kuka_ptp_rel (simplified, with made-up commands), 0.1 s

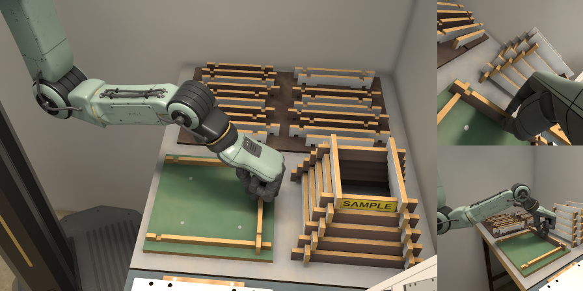R joints 48 -3 114 5 -70 -18, 427 -340 46, -1 -14 -99, 85 -53 7, 0, tips 20 45 148, 22 68 150, 8 54 76, -14 51 68. Torso joints 692. Base. Camera 160 -864 818, 22 65 -73, 94 -34 -2

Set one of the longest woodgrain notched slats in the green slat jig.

GRIP(0.2)
SET_thumb({thumb_x 0.0, thumb_y -1.1, thumb_z -0.9})
SET_index({index_x 0.0, index_y 1.2, index_z -0.9})
